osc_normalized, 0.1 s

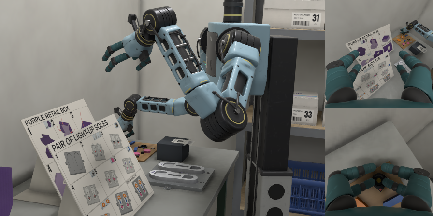R 448 -546 21, 32 -40 -86, -78 -63 0, 8, tips 19 -12 108, 19 11 108, -19 15 109, -19 -16 109. L 412 198 454, 44 -69 -57, -85 -53 0, 85, tips 19 51 131, 19 -51 131, -19 -51 131, -19 51 131. Base. Camera 383 1580 592, -7 -98 -19, -100 6 3

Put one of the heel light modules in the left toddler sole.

[-0.001, 0.001, 0.025, 0.000, 0.000, 0.000, 0.86, 0.000, 0.000, 0.000, 0.000, 0.000, 0.000, 0.000, 0.000, 0.000, 0.000, 0.000, 0.000, 0.002, -0.003, 0.000, 0.000, 0.000, 0.000, -0.53, 0.000, 0.000, 0.000, 0.000, 0.000, 0.000, 0.000, 0.000, 0.000, 0.000, 0.000, 0.000, 0.000, 0.000, 0.000]
